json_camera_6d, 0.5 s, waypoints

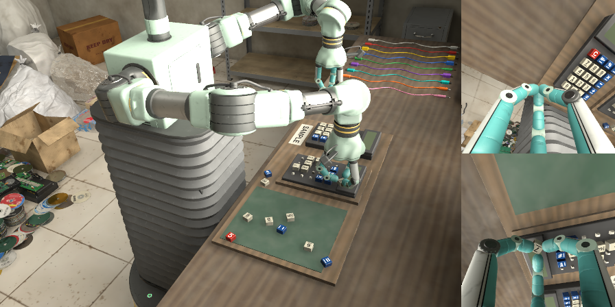R 283 71 1063, 8 82 57, -33 -51 79, 17, tips 0 -16 132, 14 8 133, -15 8 132. L 319 -207 1349, 7 82 57, 54 45 -71, 0, tips 0 9 147, 7 -2 147, -6 -3 147. Base. Camera 744, -8 -82 -57
{"right": {"position": [0.283, 0.071, 1.063], "rotation": [-0.942, 0.248, -0.226, -0.326, -0.515, 0.793], "gripper": 0.017, "thumb": [0.000, -0.016, 0.132], "index": [0.014, 0.008, 0.133], "middle": [-0.015, 0.008, 0.132]}, "left": {"position": [0.319, -0.207, 1.349], "rotation": [0.835, -0.365, 0.411, 0.545, 0.449, -0.709], "gripper": 0.000, "thumb": [0.000, 0.009, 0.147], "index": [0.007, -0.002, 0.147], "middle": [-0.006, -0.003, 0.147]}, "base": [0.000, 0.000, 0.000]}

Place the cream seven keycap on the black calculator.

{"right": {"position": [0.272, 0.011, 1.155], "rotation": [-0.884, -0.211, 0.418, 0.461, -0.539, 0.705], "gripper": 0.002, "thumb": [0.000, -0.013, 0.130], "index": [0.009, 0.005, 0.130], "middle": [-0.011, 0.006, 0.129]}, "left": {"position": [0.319, -0.206, 1.348], "rotation": [0.836, -0.365, 0.410, 0.544, 0.451, -0.707], "gripper": 0.001, "thumb": [0.000, 0.005, 0.145], "index": [0.002, 0.000, 0.144], "middle": [-0.002, -0.001, 0.144]}, "base": [0.000, 0.000, 0.000]}
